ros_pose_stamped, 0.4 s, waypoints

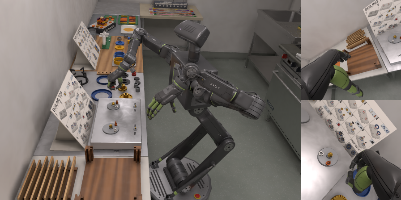R 430 -206 132, -1 -1 -100, 99 12 -1, 0, tips 18 35 106, 19 56 108, 6 45 63, -10 42 56, -22 42 51. L 333 374 353, 0 0 -100, -100 0 0, 96, tips 15 12 123, 21 -106 124, 4 -106 125, -13 -107 122, -28 -104 102. Base. Camera 706 1287 1060, -27 -79 -55, -95 29 5
right_pose: {position: {x: 0.4297, y: -0.2059, z: 0.1324}, orientation: {x: 0.664, y: 0.748, z: -0.005, w: 0.000}}
right_gripper: {position: 0.0000}
right_thumb: {thumb_x: 0.0175, thumb_y: 0.0354, thumb_z: 0.1060}
right_index: {index_x: 0.0192, index_y: 0.0558, index_z: 0.1079}
right_middle: {middle_x: 0.0063, middle_y: 0.0447, middle_z: 0.0628}
right_ring: {ring_x: -0.0101, ring_y: 0.0421, ring_z: 0.0563}
right_little: {little_x: -0.0220, little_y: 0.0420, little_z: 0.0511}
left_pose: {position: {x: 0.3327, y: 0.3740, z: 0.3535}, orientation: {x: 0.707, y: -0.707, z: 0.000, w: 0.001}}
left_gripper: {position: 0.0960}
left_thumb: {thumb_x: 0.0150, thumb_y: 0.0120, thumb_z: 0.1231}
left_index: {index_x: 0.0211, index_y: -0.1057, index_z: 0.1242}
left_middle: {middle_x: 0.0040, middle_y: -0.1062, middle_z: 0.1253}
left_ring: {ring_x: -0.0126, ring_y: -0.1069, ring_z: 0.1215}
left_little: {little_x: -0.0282, little_y: -0.1044, little_z: 0.1022}
base: {forward: 0.0000, left: 0.0000, turn_left: 0.000}

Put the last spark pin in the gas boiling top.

right_pose: {position: {x: 0.4390, y: -0.1155, z: 0.1102}, orientation: {x: 0.574, y: 0.819, z: -0.004, w: 0.001}}
right_thumb: {thumb_x: 0.0176, thumb_y: 0.0399, thumb_z: 0.1042}
right_index: {index_x: 0.0199, index_y: 0.0510, index_z: 0.1053}
right_middle: {middle_x: 0.0063, middle_y: 0.0447, middle_z: 0.0627}
right_ring: {ring_x: -0.0106, ring_y: 0.0416, ring_z: 0.0567}
right_little: {little_x: -0.0216, little_y: 0.0420, little_z: 0.0513}
left_pose: {position: {x: 0.3327, y: 0.3747, z: 0.3533}, orientation: {x: 0.707, y: -0.707, z: 0.000, w: 0.000}}
